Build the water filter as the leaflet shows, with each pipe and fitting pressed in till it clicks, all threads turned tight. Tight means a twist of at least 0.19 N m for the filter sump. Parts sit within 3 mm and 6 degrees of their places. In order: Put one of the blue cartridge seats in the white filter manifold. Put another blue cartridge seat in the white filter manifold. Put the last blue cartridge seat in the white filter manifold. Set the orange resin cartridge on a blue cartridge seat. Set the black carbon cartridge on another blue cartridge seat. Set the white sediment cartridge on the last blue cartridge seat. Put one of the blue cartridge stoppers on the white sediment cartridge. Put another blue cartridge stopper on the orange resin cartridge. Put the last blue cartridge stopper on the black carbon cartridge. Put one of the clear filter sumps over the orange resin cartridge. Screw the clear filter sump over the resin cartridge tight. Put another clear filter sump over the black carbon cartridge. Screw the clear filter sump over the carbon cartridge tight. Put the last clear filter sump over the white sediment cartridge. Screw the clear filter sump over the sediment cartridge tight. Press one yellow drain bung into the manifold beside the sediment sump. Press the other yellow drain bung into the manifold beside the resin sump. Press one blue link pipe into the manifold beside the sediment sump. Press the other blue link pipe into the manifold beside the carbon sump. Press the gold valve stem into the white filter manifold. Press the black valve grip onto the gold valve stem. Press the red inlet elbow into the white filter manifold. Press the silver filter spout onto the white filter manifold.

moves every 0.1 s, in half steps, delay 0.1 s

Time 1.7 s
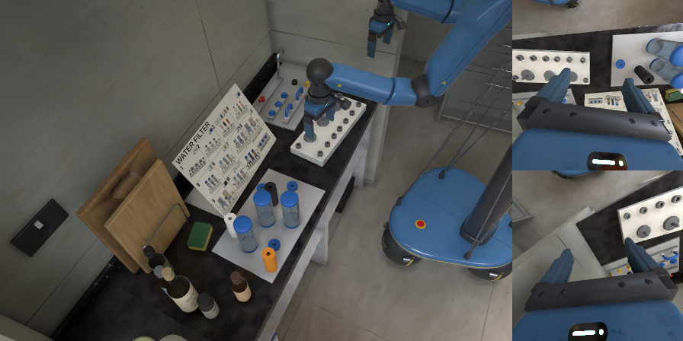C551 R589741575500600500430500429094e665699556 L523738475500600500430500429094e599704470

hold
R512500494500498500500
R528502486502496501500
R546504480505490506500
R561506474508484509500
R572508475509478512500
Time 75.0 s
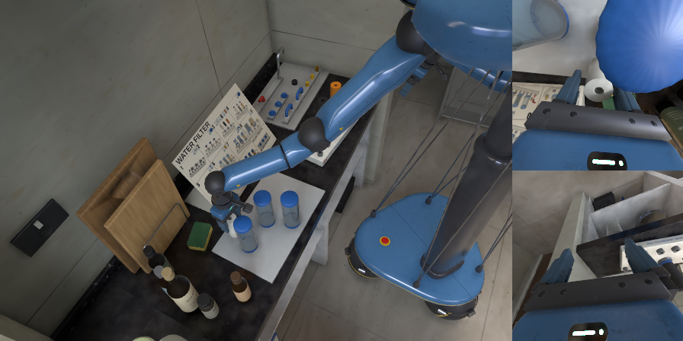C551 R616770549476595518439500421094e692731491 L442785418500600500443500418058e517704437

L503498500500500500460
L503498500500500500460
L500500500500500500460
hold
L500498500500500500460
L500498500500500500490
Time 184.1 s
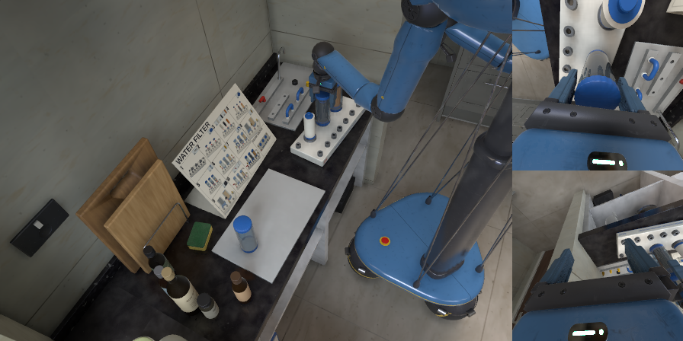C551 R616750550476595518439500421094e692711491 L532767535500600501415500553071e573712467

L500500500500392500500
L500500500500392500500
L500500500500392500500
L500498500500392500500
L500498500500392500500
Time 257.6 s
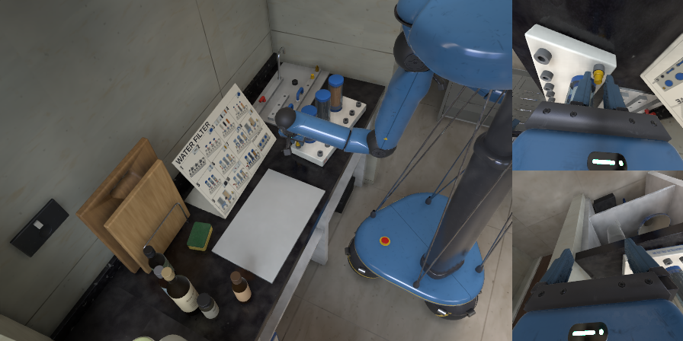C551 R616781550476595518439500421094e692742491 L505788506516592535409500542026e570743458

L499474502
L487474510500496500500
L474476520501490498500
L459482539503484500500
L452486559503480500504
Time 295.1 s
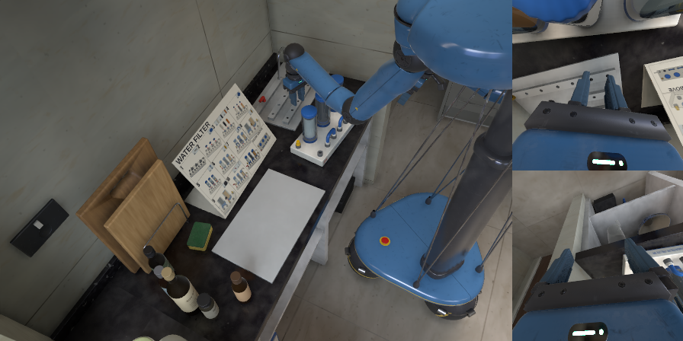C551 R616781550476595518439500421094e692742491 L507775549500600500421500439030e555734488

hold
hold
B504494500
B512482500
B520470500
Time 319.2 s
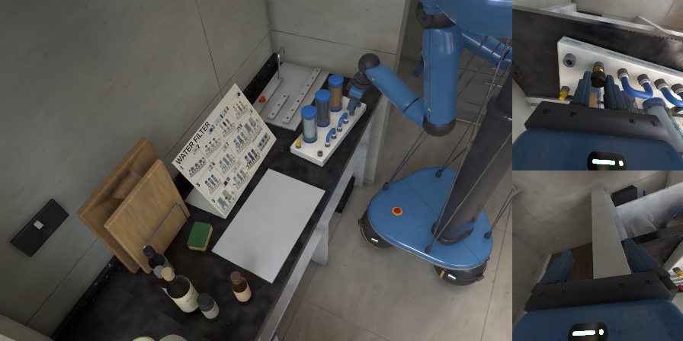C551 R639781588476595518438500421094e714742530 L561784544481598511449500414027e618741473

hold
hold
L500500500
L500502500500500500513
hold
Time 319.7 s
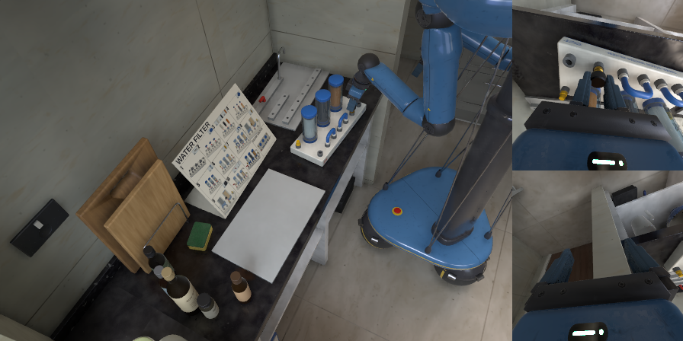C551 R639781589476595518438500421094e714742530 L561784544482598511449500414027e618741473

hold
hold
hold
hold
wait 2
L502492501
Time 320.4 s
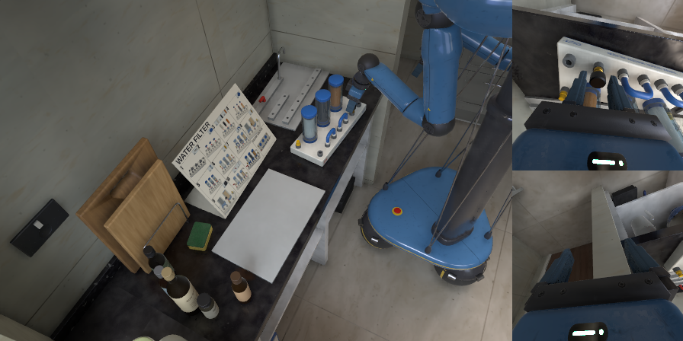C551 R639781589477595518438500421094e714742530 L561785544482598511449500414040e618741473

L500482500
L500476500
L502474501
L505472514500494500500
L510474530498488499500
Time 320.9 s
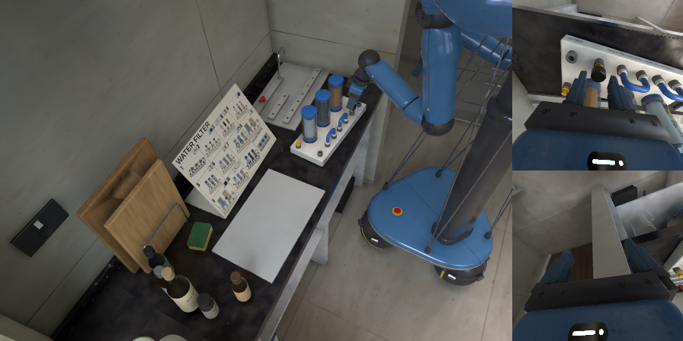C551 R639781589477595518438500421094e714742530 L561780544482598511449500414040e617741474

L512478553498482499500
L513482568498474499488
L506488578500468497500
L493490581500466497500
L478492574500464497500
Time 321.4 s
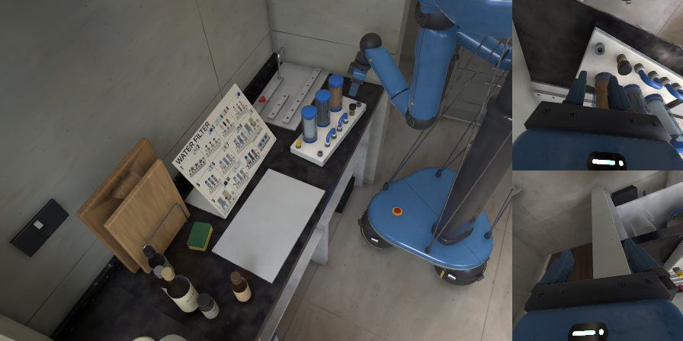C551 R639781589477595518438500421094e714742530 L564775556481598507464499407040e606744487

L464494569501464496500
L447496558501464496500
L433494547500466497500
L423494537501466496500
L415492531502464497500
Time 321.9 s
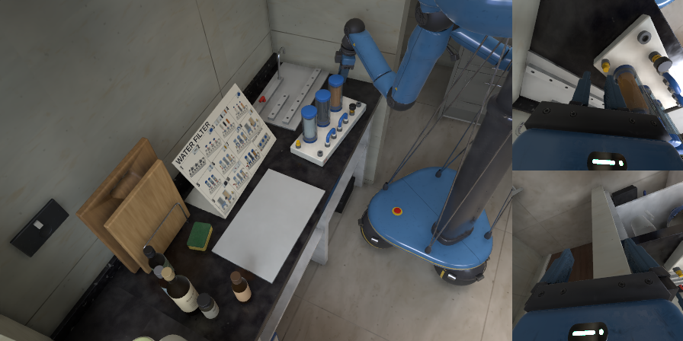C551 R639781589477595518438500421094e714742530 L553773576483599499501499400028e595742509

L410488521502464497500
L411486514502466494500
L410484509502466494500
L407480506502464497500
L406476503502464497500
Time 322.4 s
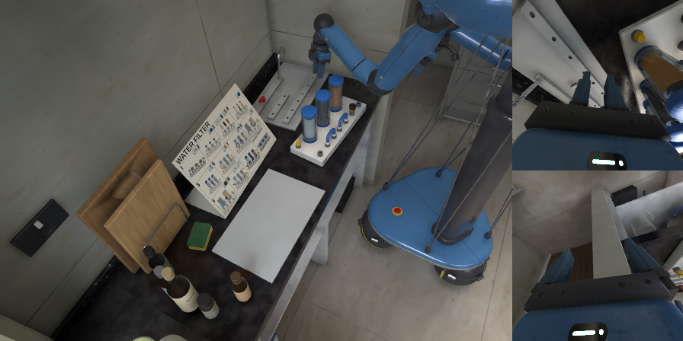C551 R639781589476595518438500421094e714742530 L528770582490599496534499406028e580736524

L406474500504466495500
L407472499504466495500
L410470499505464496500
L414470497504464498500
L417470496504466498500
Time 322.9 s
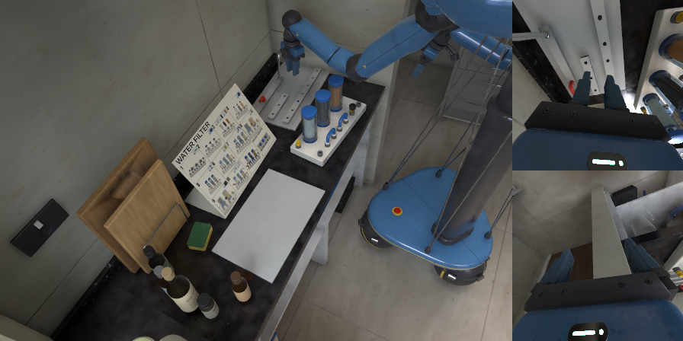C551 R639781589476595518438500421094e714742530 L502763582496600496564500423028e561724532

L415468495504466498500
L415468492504466498500
L422472490504470498500
L431476492504476498500
L445480493503486500500
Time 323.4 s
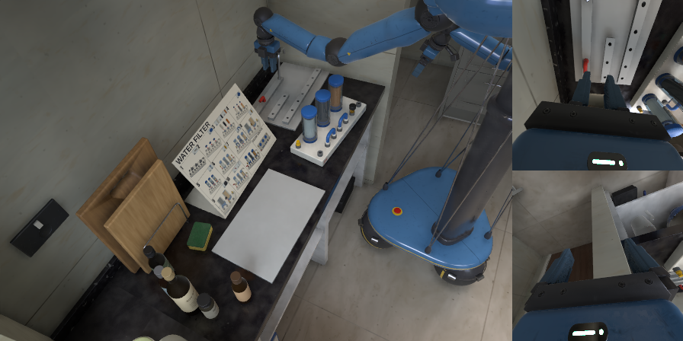C551 R639781589476595518438500421094e714742530 L479755581500600499585499447028e544708536

L459486494502494501500
L478492496
L493496499
hold
hold
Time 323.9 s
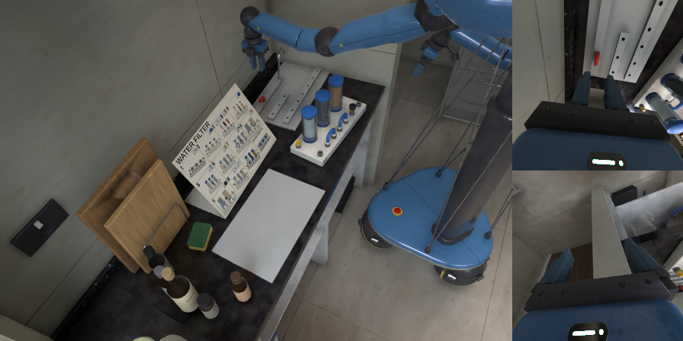C551 R639781589477595518438500421094e714742530 L470752579500600500589500454028e537699536

R500500500
R500506500e500508500 L500508500e500508500
R500518500e500520500 L500520500e500520500
R500532500e500534500 L501532498e500534500
R500544500e501540498 L500542500e500542500
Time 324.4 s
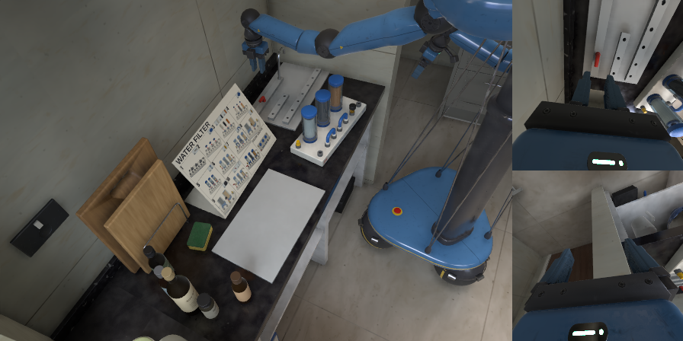C551 R639784589476595518438500421094e714744530 L470755580500600500588500453028e537701536

R500552500e501542498 L500552500e500544500
R500550500e501540498 L500550500e500542500
R501544498e501540498 L503544500e500542500
R501538498e500540500 L500538500e500540500
R500538500e500540500 L500538500e500540500
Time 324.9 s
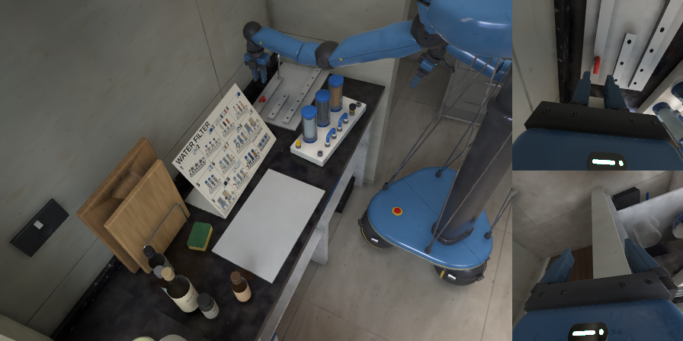C551 R639797589477595518438500421094e714755530 L470768580500600500588500453028e537712536

R500538500e500540500 L500536500e500540500
R500540500e500540500 L500538500e500540500
R500538500e500540500 L500538500e500540500
R500538500e500540500 L500538500e500540500
R500538500e500540500 L500536500e500540500
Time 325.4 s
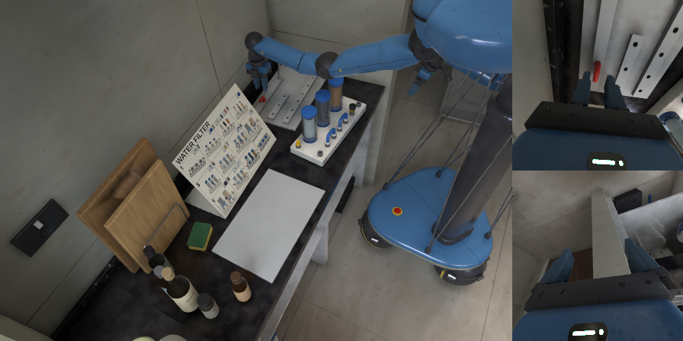C551 R639808589477595518438500421094e714767530 L470779580500600500588500453028e537723536

R500534500e500540500 L500534500e500540500
R500524500e499538502 L500524500e500538500
R500512500e499522502 L501512498e500522500
hold
hold
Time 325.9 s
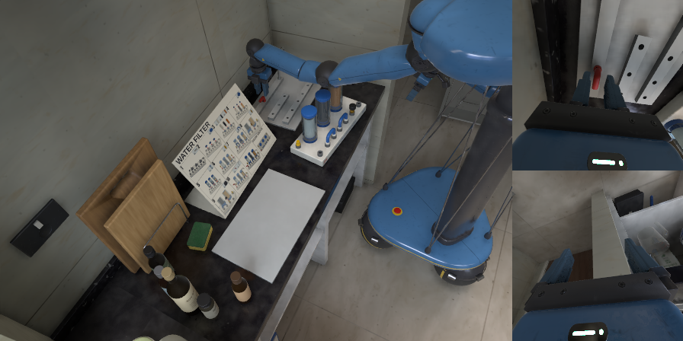C551 R639815589477595518438500421094e714776530 L470786580500600500588500453028e537733536

hold
hold
hold
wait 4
L499508502
L499518502500498500500
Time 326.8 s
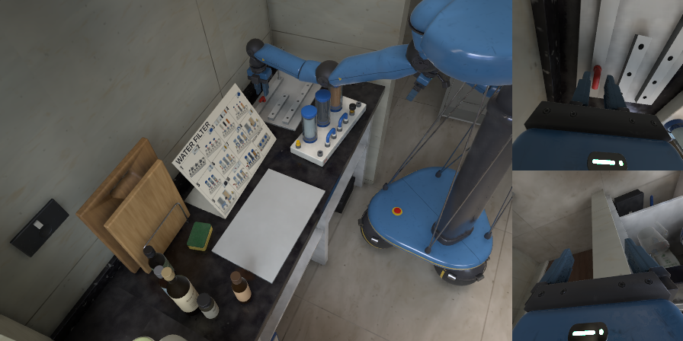C551 R639815589477595518438500421094e714776530 L470786579500600500588500453028e537733536

L500528500
L500534500
L500532500
L500524500
L500514500
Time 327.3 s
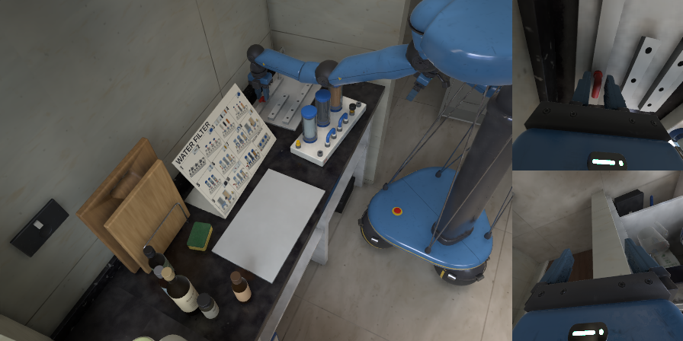C551 R639815589477595518438500421094e714776530 L470793580500600500589500454028e537732536

hold
hold
L500498500500500500472
hold
hold
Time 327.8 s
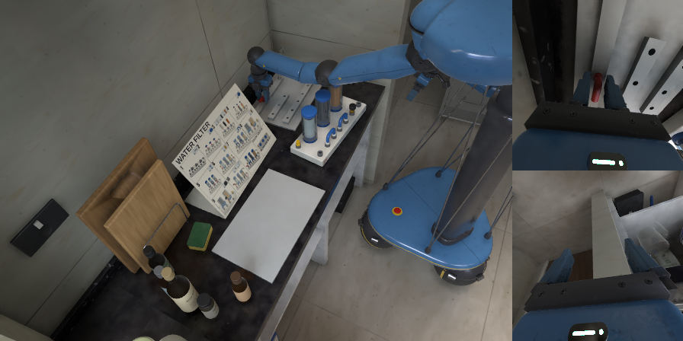C551 R639815589477595518438500421094e714776530 L470795580500600500589500454028e537732536

hold
hold
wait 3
R501496498 L501498498
R501488498e500490500 L501490498e501492498
R500478500e500476500 L500476500e500478500
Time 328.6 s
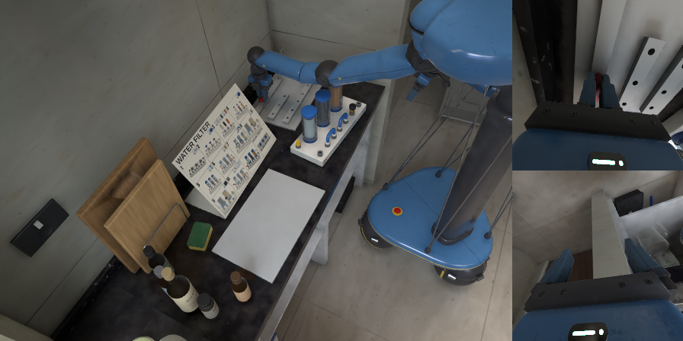C551 R639815589477595518438500421094e714776530 L470795580500600500589500454013e537732536

R500466500e500464500 L500464500e500464500
R500456500e500460500 L502456501e500460500
R500448500e499460502 L502448501e500460500
R500454500e499460502 L500452500e500462500
R500456500e500460500 L501456498e500462500
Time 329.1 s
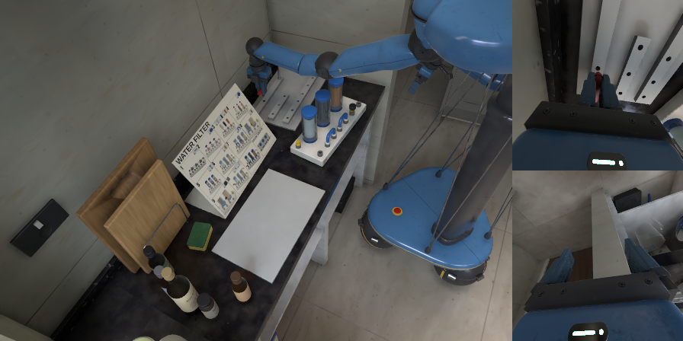C551 R639803589476595519438500421094e714767530 L470783580500600500589500454013e537723536

R500458500e500460500 L501458498e500460500
R500462500e500458500 L500462500e500458500
R500462500e501458498 L500462500e500458500
R501458498e501458498 L500458500e500458500
R501458498e500458500 L500458500e500460500
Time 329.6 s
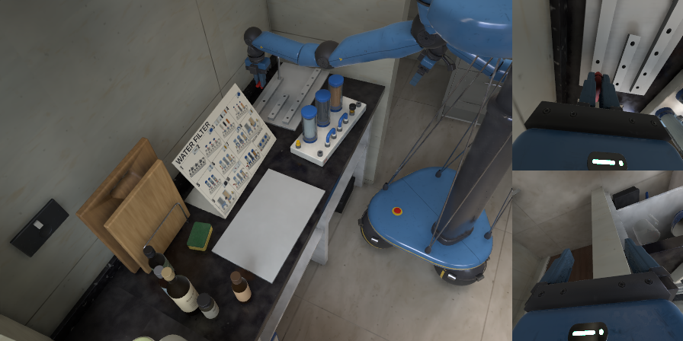C551 R639793589476595518438500421094e714756530 L470773580500600500589500454013e537712536

R500460500e500460500 L500458500e500460500
R500460500e500460500 L500458500e500460500
R502460501e500460500 L500460500e500460500
R502460501e500460500 L500460500e500460500
R500462500e500460500 L500462500e500462500
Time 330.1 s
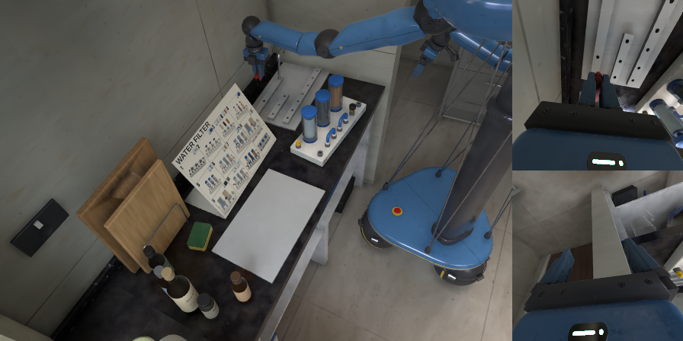C551 R639781589477595518438500421094e714745530 L470761580500600500589500454013e537701536

R500462500e500460500 L501462498e500462500
R500462500e500460500 L501462498e500460500
R500466500e501460498 L500466500e500460500
R501476498e504464498 L500476500e500464500
R501488498e501480498 L500488500e500482500
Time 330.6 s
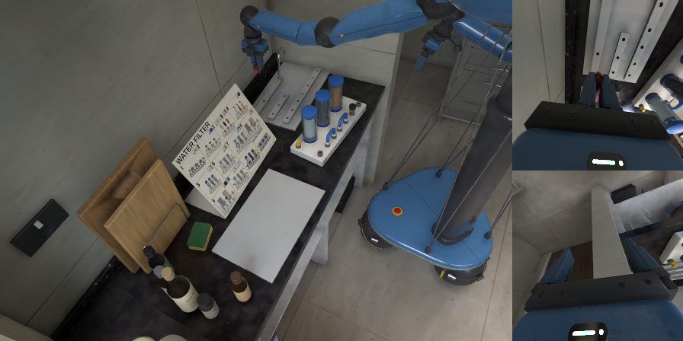C551 R639771589477595518438500421094e714734530 L470751580500600500589500454013e537690536

L500496500
hold
hold
hold
L508504481
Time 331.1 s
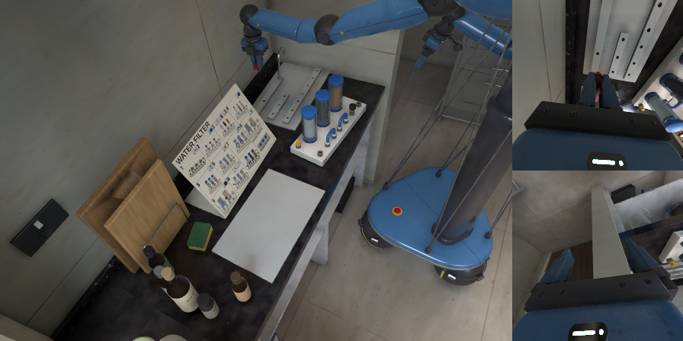C551 R639770589477595518438500421094e714731530 L470750580500600500589500454013e537688536

L516510459
L524516440
L528518425500502500500
L535522413
L538526405500504500500
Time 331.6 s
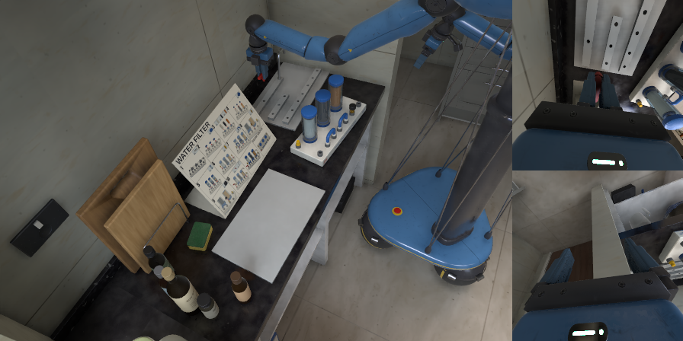C551 R639770589477595518438500421094e714731530 L475754565500600500588501453013e544702528

R500500500 L539528401
L539526401498504499500
L538526403498504499500
L539528401500504497500
L540528402500504497500
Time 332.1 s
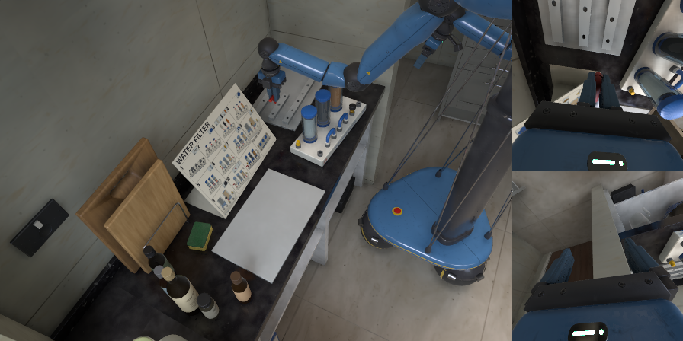C551 R639770589477595518438500421094e714731530 L486761538500600501587501450013e557719512

L542526403500504500500
L544526405500506500500
L548526406
L553528409498504499500
L558528416498506499500
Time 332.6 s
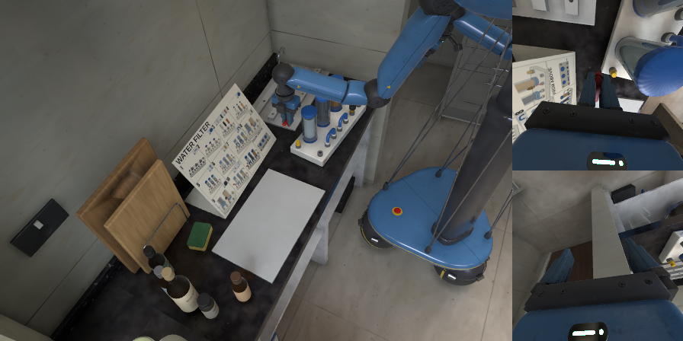C551 R639770589477595518438500421094e714731530 L496768514500600502585501447013e573728499

L567526423500506500500
L574526431500504500500
L574528444498504499500
L572528460498506499500
L558528481497504500500
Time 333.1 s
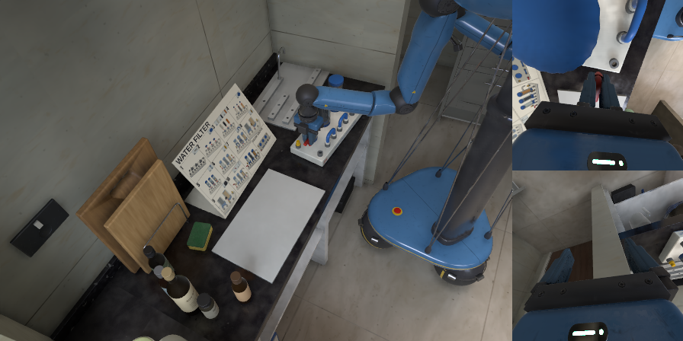C551 R639770589477595518438500421094e714731530 L517777493501600502582500442013e593733493

L538526499497504500500
L519520505499502502500
L506512502
L500504500500500500500
L500502500
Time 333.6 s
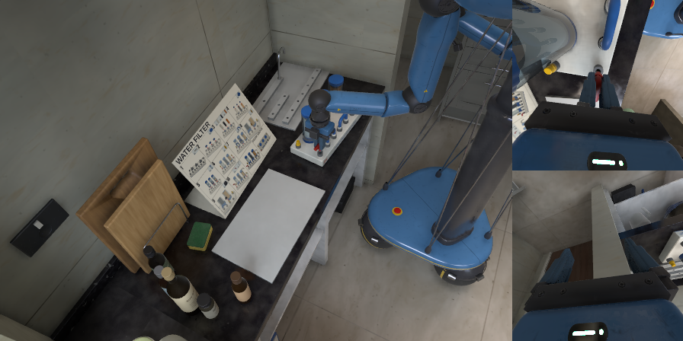C551 R639770589477595518438500421094e714731530 L524782492500600500580500441013e604733493

hold
hold
hold
L500504500
L500510500500502503500
L501514498
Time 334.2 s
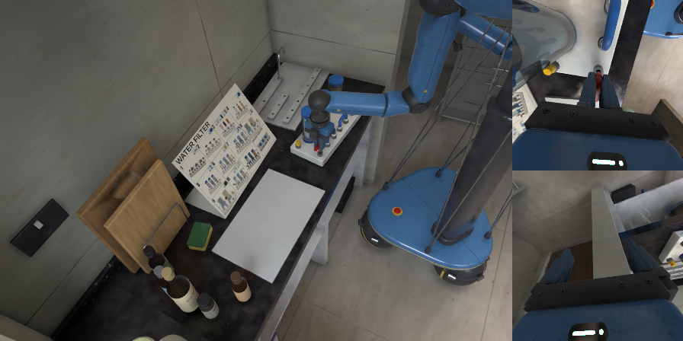C551 R639770589477595518438500421094e714731530 L524783492500600500580500440013e604733493

L501516498
L500510500
hold
L500500500
hold
L500502500
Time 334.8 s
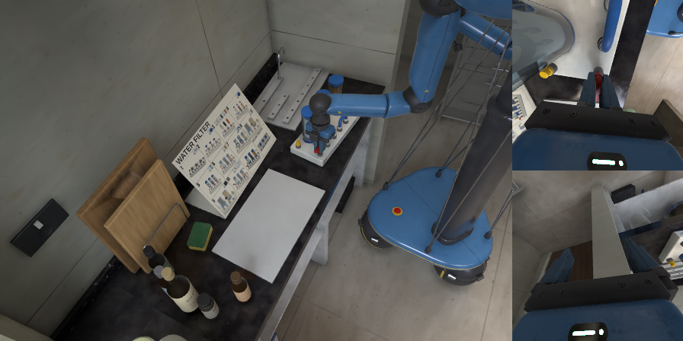C551 R639770589477595518438500421094e714731530 L524786492499600500580501440013e605733493

L500508500
L500516500
L500518500
L500518500
L500520500
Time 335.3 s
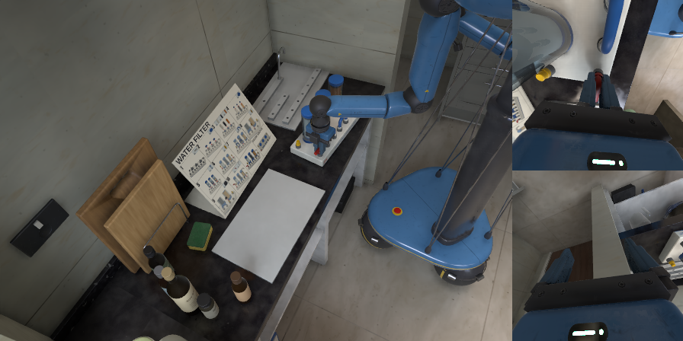C551 R639770589476595518438500421094e714731530 L524788492499600500580501440013e605733493

L500524500
hold
hold
L500514500
L500506500
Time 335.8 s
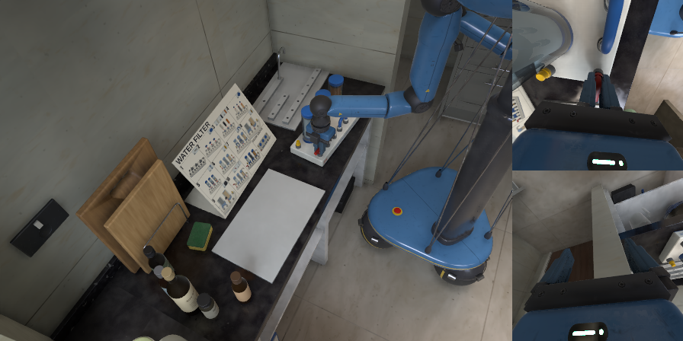C551 R639770589476595518438500421094e714731530 L524788492498600500580502440013e605733493

L500500500
L500496500
hold
hold
L499498502
L499502502501500498512
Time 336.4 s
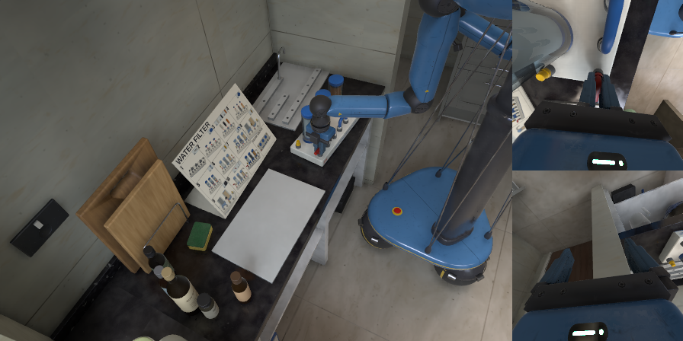C551 R639770589477595518438500421094e714731530 L524788492499600500580501440013e605733493

hold
hold
hold
hold
L501500498500500500500
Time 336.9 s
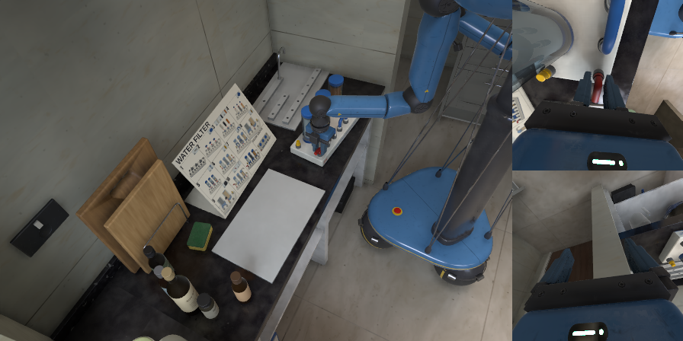C551 R639770589477595518438500421094e714731530 L524788492499600501580501440025e605733493

hold
hold
hold
hold
L500488500
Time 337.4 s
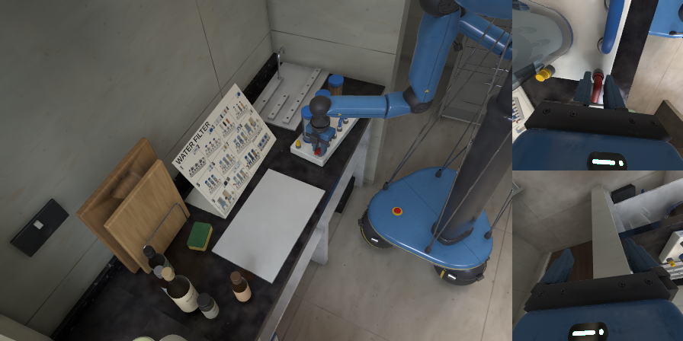C551 R639770589477595518438500421094e714731530 L524788492499600501580501440025e605733493

L500476500
L500466500
L500460500
L492454501500506500500
L483450502500512500500
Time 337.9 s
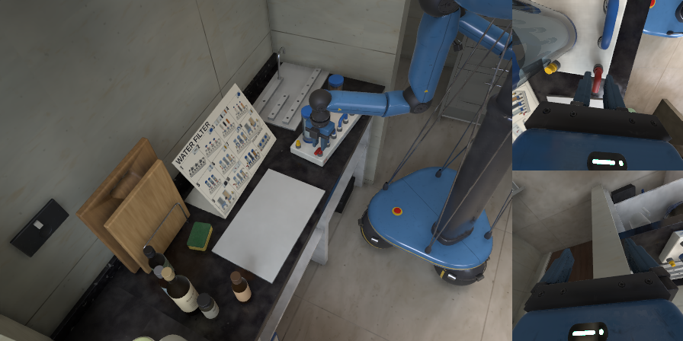C551 R639770589477595518438500421094e714731530 L524781492499600501580501440025e604733493

L466452504497522500500
L454460507497532500505
L448468515499536502500
L449472524498536503500
L453474532498536503500
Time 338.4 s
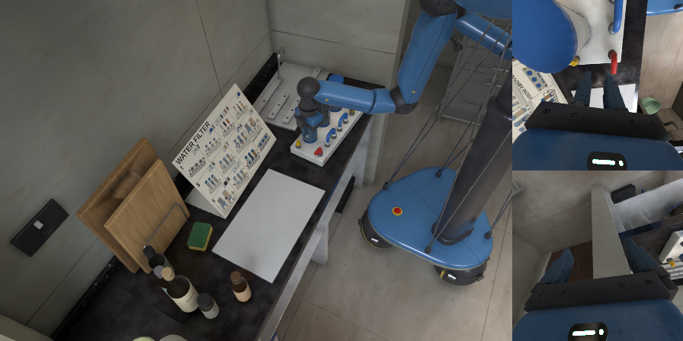C551 R639770589477595518438500421094e714731530 L513769495498600499561501421030e593733493

L455476538498536503500
L457476545498536503500
L459478549499536504500
L460476552499536504500
L463476555499536504500
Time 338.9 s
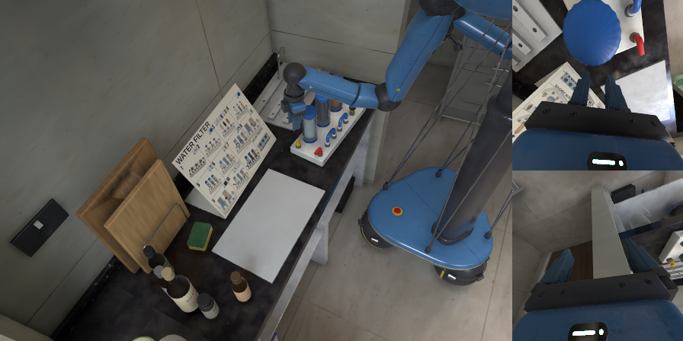C551 R639770589477595518438500421094e714731530 L502763505494600499533501406030e581730496

L467476555499536504500
L469474557500536503500
L471474556502536504500
L473474558502536504500
L475472559499536504500
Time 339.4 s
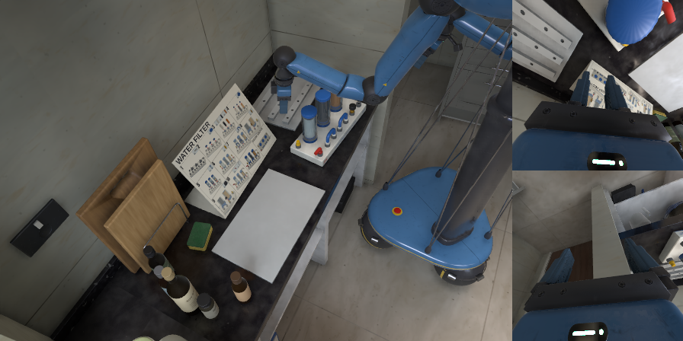C551 R639770589477595518438500421094e714731530 L492756522490600501496501400030e571727502

L476472560499536504500
L481472561502536504500
L482472559502538504500
L482472559502536504500
L483470561503536502500
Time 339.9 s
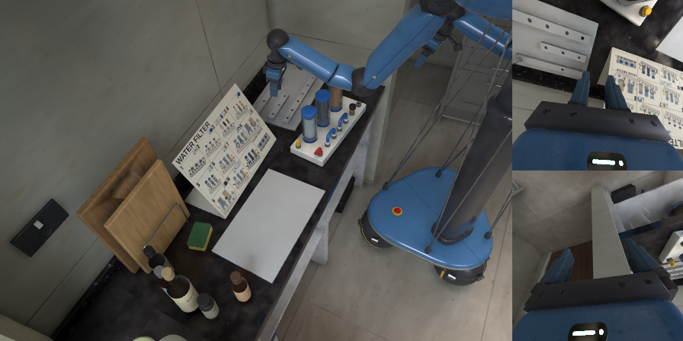C551 R639770589477595518438500421094e714731530 L487749537488599505464500407030e563722509

L486470560503536502500
L489470560502536504500
L489470560502536504500
L489470560503536502500
L492472559503536502500
